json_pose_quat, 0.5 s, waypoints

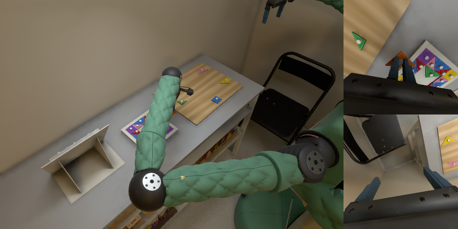R 698 -324 307, 0 0 -100, 0 100 0, 110. L 634 402 73, 0 0 -100, -55 84 0, 11. Camera 5 847 912, 54 -38 -75, -58 -81 -1
{"right": {"position": [0.698, -0.324, 0.307], "rotation": [0.001, 0.000, -1.000, 0.001], "gripper": 0.110}, "left": {"position": [0.634, 0.402, 0.073], "rotation": [0.002, -0.287, 0.958, 0.001], "gripper": 0.011}}

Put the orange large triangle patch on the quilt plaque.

{"right": {"rotation": [0.000, 0.000, -1.000, 0.001]}, "left": {"position": [0.631, 0.504, 0.072], "rotation": [0.001, -0.564, 0.826, -0.001], "gripper": 0.009}}
